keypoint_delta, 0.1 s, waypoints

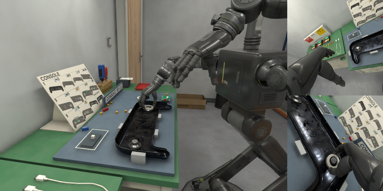R 32 381 930, 0 100 0, -94 0 -34, 47, tips 15 14 124, 24 77 125, 6 77 125, -10 42 56, -22 41 51. L 145 114 463, 0 100 0, 99 0 13, 96, tips 15 12 123, 21 -106 124, 4 -106 125, -13 -107 122, -28 -104 102. Base. Camera 428, 0 32 95, 100 -1 0

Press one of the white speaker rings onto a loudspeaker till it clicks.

R498504496486501497514501507t501521496i499489498m500490497r501499501l501499500 L500500500 B500499500
